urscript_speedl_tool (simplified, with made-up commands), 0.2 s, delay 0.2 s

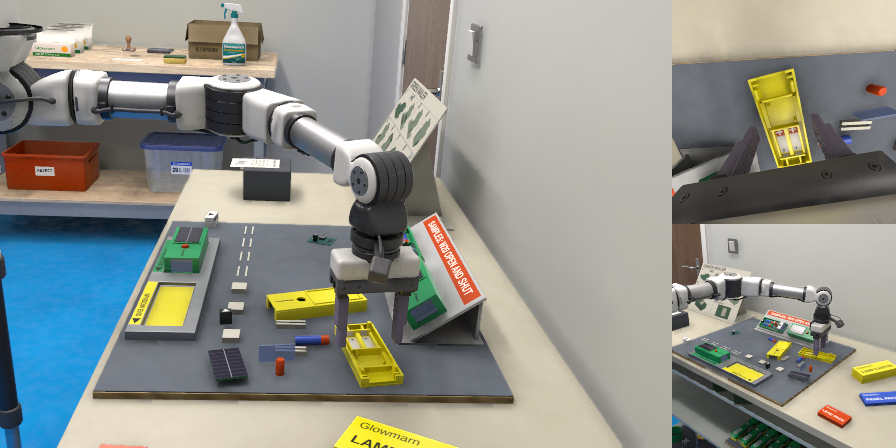R 70 473 885, 0 100 0, -97 0 -23, 68. Base. Camera 1346, 2 33 94, 100 -5 0

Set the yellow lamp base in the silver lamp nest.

speedl(in_tool([0.003, 0.003, 0.001, -0.01, 0.00, -0.02]), a=5)
rq_move(97)
set_base([0.000, 0.000, 0.00])
